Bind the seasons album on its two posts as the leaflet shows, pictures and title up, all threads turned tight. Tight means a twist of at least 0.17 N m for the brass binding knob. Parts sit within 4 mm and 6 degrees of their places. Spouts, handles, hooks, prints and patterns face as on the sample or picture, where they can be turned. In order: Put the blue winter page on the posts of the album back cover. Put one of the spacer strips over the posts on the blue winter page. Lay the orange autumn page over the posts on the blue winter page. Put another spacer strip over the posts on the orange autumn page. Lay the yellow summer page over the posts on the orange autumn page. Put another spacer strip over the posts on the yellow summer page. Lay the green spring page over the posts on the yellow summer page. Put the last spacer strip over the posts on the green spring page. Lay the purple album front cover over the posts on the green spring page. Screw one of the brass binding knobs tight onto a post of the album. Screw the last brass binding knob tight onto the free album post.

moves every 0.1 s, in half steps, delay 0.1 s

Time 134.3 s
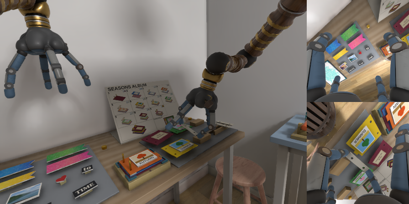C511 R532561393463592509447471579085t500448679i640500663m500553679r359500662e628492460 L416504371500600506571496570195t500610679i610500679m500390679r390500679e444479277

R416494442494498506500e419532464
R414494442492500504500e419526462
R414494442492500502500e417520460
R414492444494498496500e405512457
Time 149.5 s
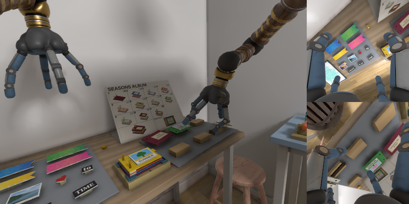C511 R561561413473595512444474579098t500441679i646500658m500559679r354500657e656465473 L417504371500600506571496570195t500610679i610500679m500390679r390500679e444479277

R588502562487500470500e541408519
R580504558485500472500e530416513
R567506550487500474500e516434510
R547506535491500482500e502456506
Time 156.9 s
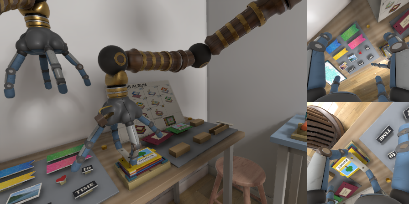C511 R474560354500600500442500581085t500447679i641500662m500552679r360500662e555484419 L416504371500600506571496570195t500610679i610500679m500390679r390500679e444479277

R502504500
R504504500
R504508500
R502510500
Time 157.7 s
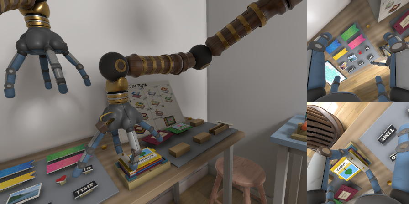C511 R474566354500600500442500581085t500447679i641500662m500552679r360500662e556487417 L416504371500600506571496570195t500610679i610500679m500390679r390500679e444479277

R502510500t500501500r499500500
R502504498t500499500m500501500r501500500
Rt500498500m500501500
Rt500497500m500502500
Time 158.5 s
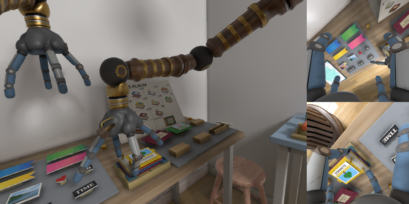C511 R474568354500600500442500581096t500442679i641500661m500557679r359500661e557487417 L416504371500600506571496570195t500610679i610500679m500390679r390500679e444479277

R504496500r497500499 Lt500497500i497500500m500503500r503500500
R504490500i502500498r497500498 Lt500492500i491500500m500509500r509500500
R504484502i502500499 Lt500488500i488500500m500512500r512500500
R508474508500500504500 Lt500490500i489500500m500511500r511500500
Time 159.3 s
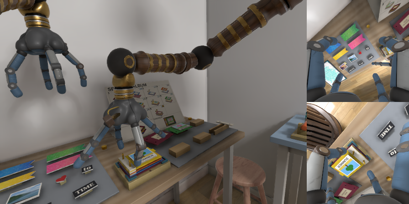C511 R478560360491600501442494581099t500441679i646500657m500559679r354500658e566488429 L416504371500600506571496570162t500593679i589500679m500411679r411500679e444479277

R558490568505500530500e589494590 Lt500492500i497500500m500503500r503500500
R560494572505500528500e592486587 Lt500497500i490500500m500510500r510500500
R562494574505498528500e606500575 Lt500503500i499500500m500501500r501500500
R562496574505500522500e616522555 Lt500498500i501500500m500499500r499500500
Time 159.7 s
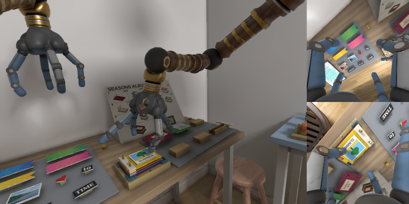C511 R490558376468595503445479581099t500441679i646500657m500559679r354500658e589488449 L417504371500600506571496570148t500586679i581500679m500419679r419500679e444479277

R562496576506500516500e609516543
R562496576506500508500e591496539
R562498578508502500500e575480538 Lt500499500
R560502578506502492500e561470536
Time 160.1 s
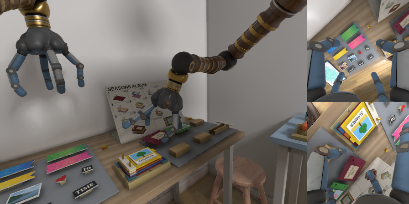C511 R503557393458590507447469579099t500441679i646500657m500559679r354500658e611488459 L417504371500600506571496570149t500584679i584500679m500416679r416500679e444479277

R558504578502502484500e551464535
R560506580497500478500e541458533
R558508582495500472500e531454531
R556510580493500468500e521454527
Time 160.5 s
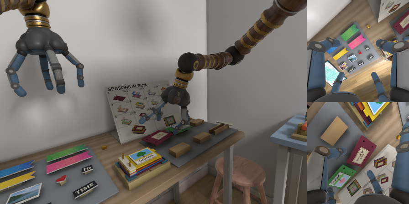C511 R516559411469595508444475579099t500441679i646500657m500559679r354500658e623480467 L416504371500600506571496570149t500584679i584500679m500416679r416500679e444479277

R556510578491500466500e513456524
R552512573491500468500e504466516
R544514561491500472500e500476510
R531512543495500480500e496484506
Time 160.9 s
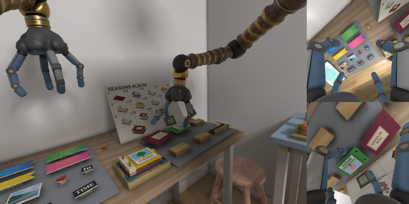C511 R528562428492600502440494580099t500441679i646500657m500559679r354500658e626472471 L416504371500600506571496570149t500584679i584500679m500416679r416500679e444479277

R517508524498500488500e492492502
R508504510
R504500504
hold
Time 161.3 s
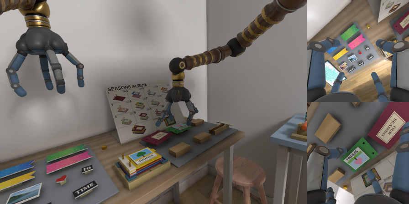C511 R531564433500600500440500580099t500441679i646500657m500559679r354500658e626471471 L416504371500600506571496570149t500584679i584500679m500416679r416500679e445479277

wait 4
L506496500
hold
hold
R502506500t500502500m500499500
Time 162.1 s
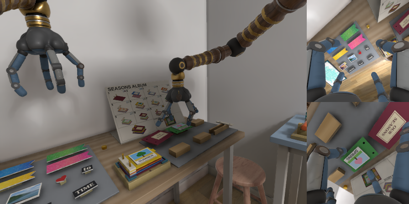C511 R531564433500600500440500580099t500441679i646500657m500559679r354500658e626471471 L417504371500600506571496570149t500584679i584500679m500416679r416500679e445479277

R502512498500502500500t500503499i499500501m500497499r501500501
R504520498i498500502r502500502
R504526498t500501500i500500499m500499500r500500499
R502528498t500499500i501500499r499500499
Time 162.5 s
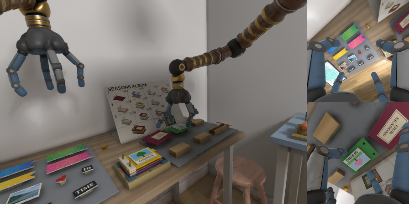C511 R531567433500600500441500581094t500443679i645500658m500557678r355500659e626474470 L417504371500600506571496570149t500584679i584500679m500416679r416500679e444479277

R502524498t500502500m500498500
R502514498t500505500m500496500
R502508500i502500498m500496500
Rt500505500m500496500
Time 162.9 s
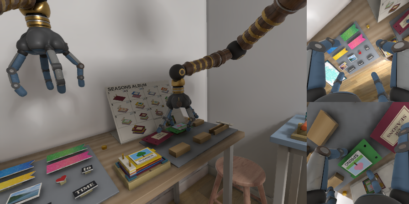C511 R531572432500600500441500580089t500446679i644500659m500555678r356500659e625476469 L417504371500600506571496570149t500584679i584500679m500416679r416500679e444479277

Rm500496500
Rt500501500i501500499m500498500r500500499
Ri501500499r501500500
Ri500500499r501500501
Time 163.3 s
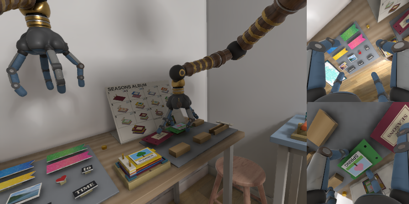C511 R531572432500600500441500580085t500448679i643500661m500553679r358500661e626476469 L417504371500600506571496570149t500584679i584500679m500416679r416500679e444479277

Rt500502499m500497499
Ri501500499
R504494500r499500499
R504486500t500502500m500498500e494490504
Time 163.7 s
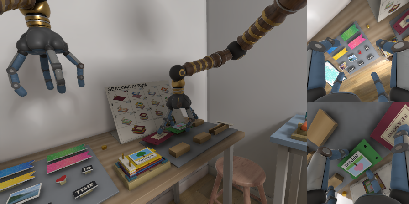C511 R531572432500600500441500580085t500448679i638500664m500553679r358500661e626476469 L417504371500600506571496570149t500584679i584500679m500416679r416500679e444479277

R502474500e494482508
R502462498r501500500
R502464498
R502474500r502500502 L504496498
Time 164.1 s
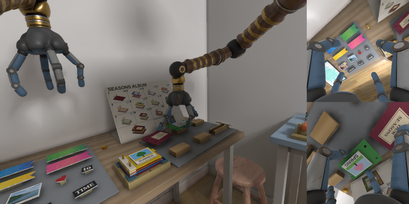C511 R531566432500600500441500581085t500449679i639500664m500553679r359500662e626472471 L417504371500600506571496570149t500584679i584500679m500416679r416500679e444479277

R502486500
hold
Rm500497499r499500499
hold
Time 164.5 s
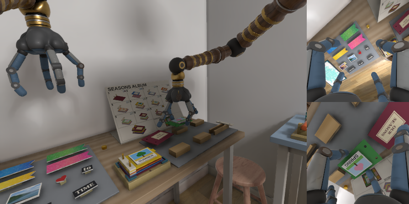C511 R531564432500600500441500581085t500449679i639500664m500553679r360500663e626472471 L417504371500600506571496570149t500584679i584500679m500416679r416500679e444479277

hold
R498498488500500504500 Lt500494500i495500500m500505500r505500500
R489496474502500510500 Lt500489500i489500500m500511500r511500500
R477494457505500518500e492514492 Lt500489500i489500500m500511500r511500500
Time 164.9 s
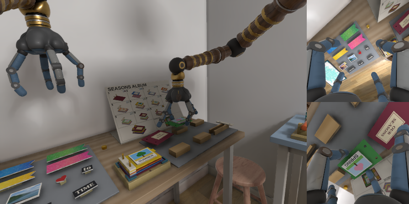C511 R530564431498600500441499581085t500449679i639500664m500553679r361500664e626473470 L417504371500600506571496570143t500581679i582500679m500418679r418500679e444479277

R466494439507500524500e488522488 Lt500493500i488500500m500512500r512500500
R458494427509502530500e486534482 Lt500496500i489500500m500511500r511500500
R454494417509502532500 Lt500496500i495500500m500505500r505500500
R452492413507500532500 Li496500500m500504500r504500500
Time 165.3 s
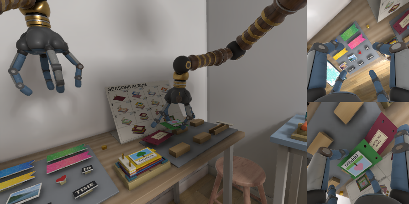C511 R521563417479598506443483581085t500449679i639500664m500553679r361500664e622480467 L417504371500600506571496570119t500571679i567500679m500433679r433500679e444479277

R450492413507500530500e467548467 Lt500495500
R450492415503500522500e449540465 Lt500500499i499500500m500501500r501500500
R448492415498500510500e435532464 Lt500494499i491500499m500509499r509500499
R446492415496500498500e411522458 Lt500498500i499500500m500501500r501500500
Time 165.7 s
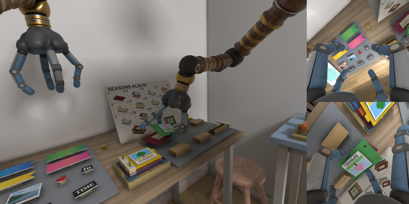C511 R509561398463592509448471580085t500449679i639500664m500553679r361500664e612489459 L417504371500600506571496570113t500568679i565500679m500435679r435500679e444479277

R444490418494500486500e397516451 Lt500495500i493500499m500507499r507500499
R446490421493500476500e392518439 Lt500500501i503500500m500497500r497500500
R450492423493500472500e386504435 Li503500500m500497500r497500500
R450492423493500472500e382488433 Lt500501500
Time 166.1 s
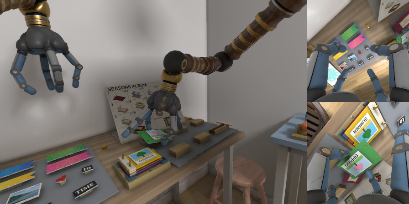C511 R497559379476597505445482581085t500449679i639500664m500553679r361500664e587492445 L417504371500600506571496570106t500564679i561500679m500439679r439500679e444479277

R450492423493500472500e386480427
R458496435495500476500
R469500451495500480500
R483504472496500488500
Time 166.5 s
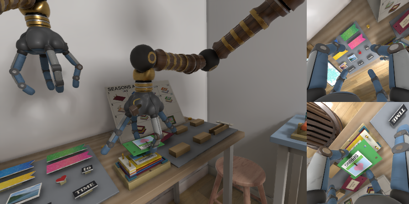C511 R487559364497600501443497582085t500449679i639500664m500553679r361500664e567488430 L417504371500600506571496570109t500564679i564500679m500436679r436500679e444479277

R496504488
R502504498
hold
hold
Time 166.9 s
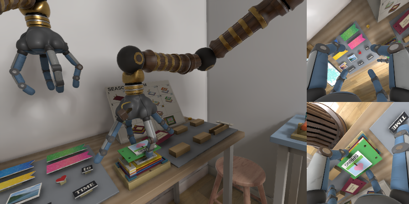C511 R486560361500600500443500582085t500449679i639500664m500553679r361500664e565488428 L417504371500600506571496570109t500564679i564500679m500436679r436500679e444479277

hold
hold
hold
hold
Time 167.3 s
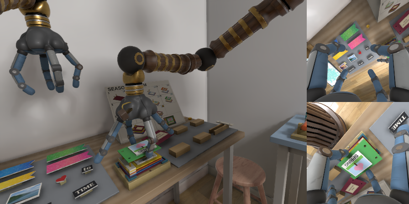C511 R486560361500600500443500582085t500449679i639500664m500553679r361500664e565488428 L417504371500600506571496570109t500564679i564500679m500436679r436500679e444479277

hold
R502500500
R502504500
R504506500
R504506500
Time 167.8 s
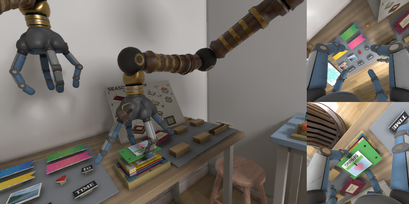C511 R486561361500600500443500582085t500449679i639500664m500553679r361500664e566489428 L417504371500600506571496570109t500564679i564500679m500436679r436500679e444479277

R502508500
R502512500
R502514500
R502514500
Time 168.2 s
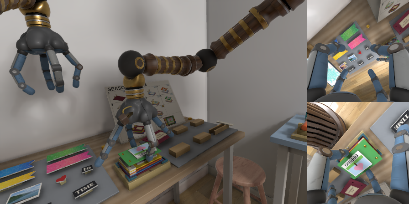C511 R485564361500600500443500582085t500449679i639500664m500553679r361500664e566490428 L417504371500600506571496570109t500564679i564500679m500436679r436500679e444479277

R504514500i502500498m500498500e494498496
R504508500t500501500i501500499m500499500r499500499
R502502500t500499500i501500500m500501500r499500500
Rt500498500m500501500r499500500
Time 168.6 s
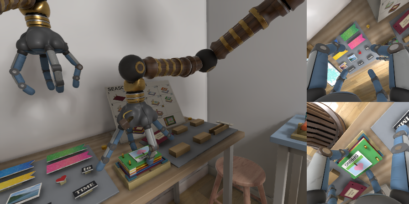C511 R486566361500600500443500582086t500448679i637500665m500553679r362500665e566490428 L417504371500600506571496570109t500564679i564500679m500436679r436500679e444479277

Rt500498500m500502500
Rt500497500i501500500m500503500
Rt500494500i503500498m500505500r497500498
Ri505500496r494500495
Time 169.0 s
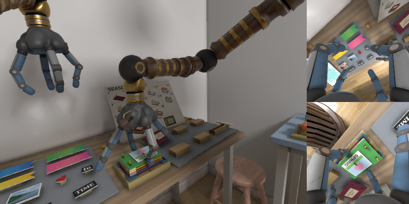C511 R486566361500600500443500582093t500444679i640500663m500557679r362500664e566490428 L417504371500600506571496570109t500564679i564500679m500436679r436500679e444479277

Ri505500496r494500494
Ri504500496r495500496 Lt500497500i497500500m500503500r503500500
R502490500i503500497r497500497 Lt500492500i492500500m500508500r508500500
R504482500i504500497r495500496 Lt500488500i488500500m500512500r512500500
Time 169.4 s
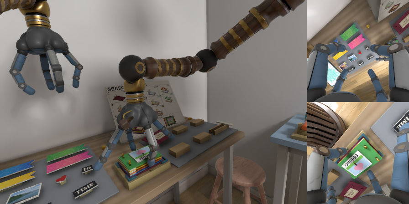C511 R486565361500600500443500582098t500441679i642500661m500559679r358500661e566490428 L417504371500600506571496570103t500561679i561500679m500439679r439500679e444479277

R514472506502500504500 Lt500488500i488500500m500512500r512500500
R526468515502500508500i503500497r497500497 Lt500488500i488500500m500512500r512500500
R549476531503500518500 Lt500488500i488500500m500512500r512500500
R567486542503500526500e586514568 Lt500488500i488500500m500512500r512500500
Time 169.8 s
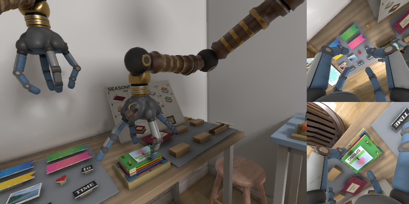C511 R491560365492600501443495582099t500441679i646500658m500559679r354500658e573491435 L417504371500600506571496570072t500545679i546500679m500454679r454500679e444479277

R577494548503500528500e596502575 Lt500489500i488500500m500512500r512500500
R579500550505498528500e606504569 Lt500496498i494500498m500506498r506500498
R581502550505498526500e616508559 Lt500485494i479500491m500521491r521500491
R585504552505500524500e624506553 Lt500498500i497500500m500503500r503500500
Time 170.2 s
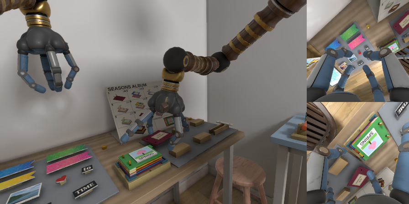C511 R507559377470595503445480581099t500441679i646500658m500559679r354500657e598492451 L417504371500600506571496570046t500533677i532500676m500468676r468500676e444480277

R590504554505500518500e619494547 Lt500493498i490500497m500510497r510500497
R592502555506500508500e605482541 Lt500505503i508500504m500492504r492500504
R590502558508502502500e589474536 Lt500497499i495500498m500505498r505500498
R588504558508502496500e579468534 Lt500505502i506500503m500494503r494500503
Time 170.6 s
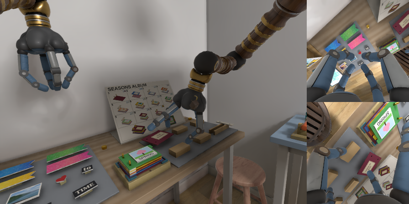C511 R526560389461592508448471580099t500441679i646500658m500559679r354500657e624489461 L417504371500600506571496570040t500531677i529500676m500471676r471500676e444479277

R590504560510500492500e573460532 Lt500503502
R590502560510500492500e573454530
R590502560508502492500e575454524
R590502560508502492500e577450522 L504498500
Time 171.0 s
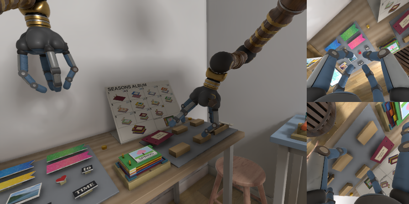C511 R546560403465593514447468578099t500441679i646500658m500559679r354500657e642480468 L417504371500600506571496570047t500534679i533500678m500467678r467500678e444479277

R588502560508502492500e577444520
R588502560504502490500e574438516
R588502558498500484500e570428516
R588502560493500478500e563416518
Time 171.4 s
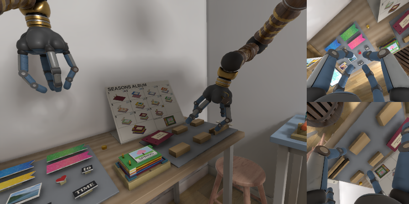C511 R565561417472595516445471578099t500441679i646500658m500559679r354500657e660466472 L417504371500600506571496570047t500534679i533500678m500467678r467500678e444480277

R588502562487500476500e548400517
R586502562483500472500
R580502558483500472500
R569504550485500476500
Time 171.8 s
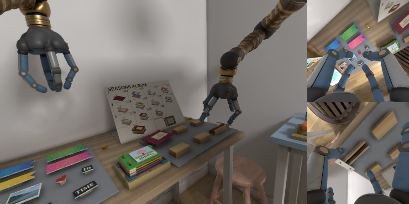C511 R585562430491599506441490580099t500441679i646500658m500559679r354500657e671445474 L417504371500600506571496570047t500534679i533500678m500467678r467500678e444480277

R553506539490500482500e504446506
R533508523494500488500e492468506
R516506512
R506502502498500498500
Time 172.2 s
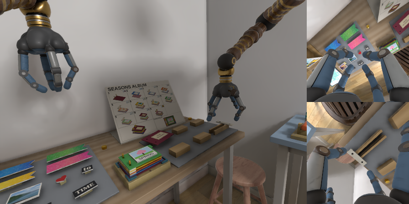C511 R593564436500600500440500580099t500441679i646500658m500559679r354500657e672438475 L417504371500600506571496570047t500534679i533500678m500467678r467500678e444479277

hold
R500498500
hold
hold
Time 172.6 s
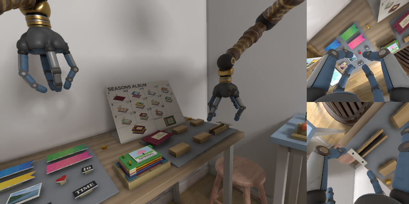C511 R593564436500600500440500580099t500441679i646500658m500559679r354500657e672437475 L417504371500600506571496570047t500534679i533500678m500467678r467500678e444479277

hold
R502506498t500502500i499500501m500498500r501500501
R502512498i498500502r503500502
R500520498i500500501r501500501
R500528498i501500499r499500499
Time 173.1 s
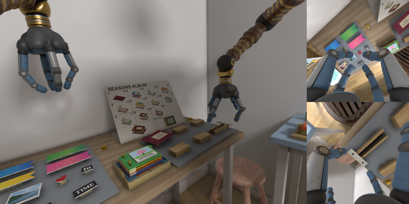C511 R593566436500600500440500580096t500442679i645500659m500558679r356500659e672440475 L417504371500600506571496570047t500534679i533500678m500467678r467500678e444479277

R502528498502500500500
R502522500t500503500m500497500
R502516498t500506500m500495500
R502508498m500495500
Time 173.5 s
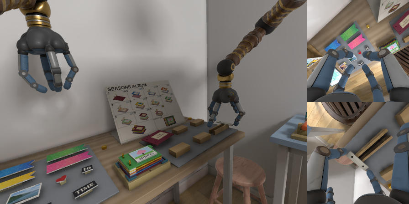C511 R593571436500600500440500580092t500444679i643500660m500556679r354500658e671445474 L417504371500600506571496570047t500534679i533500678m500467678r467500678e444479277

R500502500t500502500m500498500
Rt500502499i502500498m500498499r502500502
R502500500i501500499r503500503
Rm500498500r504500503
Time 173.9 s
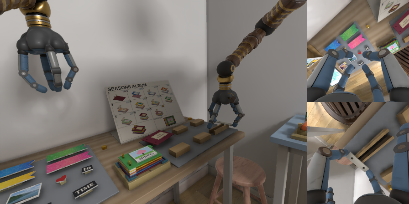C511 R593572436500600500440500580085t500448679i642500661m500553679r355500658e671445474 L417504371500600506571496570047t500534679i533500678m500467678r467500678e444479277

hold
Rt500501500i502500498r502500501
hold
R502494498r500500501
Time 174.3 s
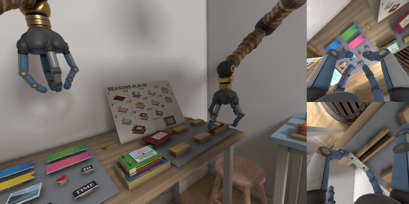C511 R593572436500600500440500580085t500448679i640500662m500553679r359500661e671445474 L417504371500600506571496570047t500534679i533500678m500467678r467500678e444479277

R502488498e494488504
R502474500e494472506
R500462498r500500499e498466506
R502464498r499500499e498474502
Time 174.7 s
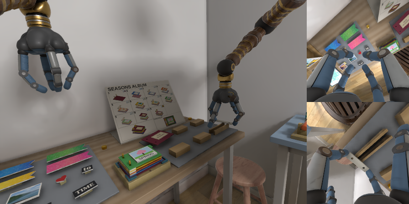C511 R593568436500600501440499580085t500448679i640500663m500553679r358500661e671440475 L417504371500600506571496570047t500534679i533500678m500467678r467500678e444479277

R502474500
R502486498
hold
hold
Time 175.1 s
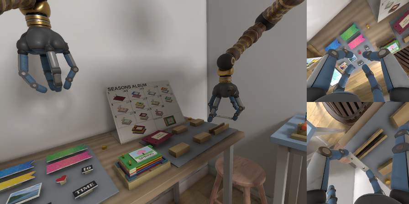C511 R593563436500600500440500580085t500448679i640500663m500553679r360500663e671438475 L417504371500600506571496570047t500534679i533500678m500467678r467500678e445479277

hold
hold
R492496492502500504500 Lt500494500i496500501m500504501r504500501
R478494483504500506500
R459490469506500512500 Lt500494500i495500500m500505500r505500500
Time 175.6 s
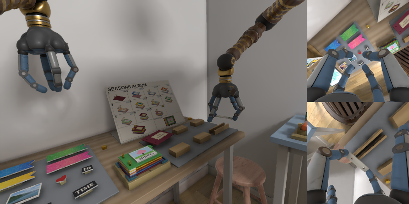C511 R591563435498600501440498580085t500448679i640500663m500553679r360500663e671440475 L417504371500600506571496570043t500530679i532500679m500468679r468500679e445479277

R443488458510500518500e476548501 Lt500497499i495500498m500505498r505500498
R431484448513500520500e464562501 Lt500492496i489500495m500511495r511500495
R424482442515500522500e454572499 Lt500500499i499500500m500501500r501500500
R420484440513500524500e446578494 Lt500502501
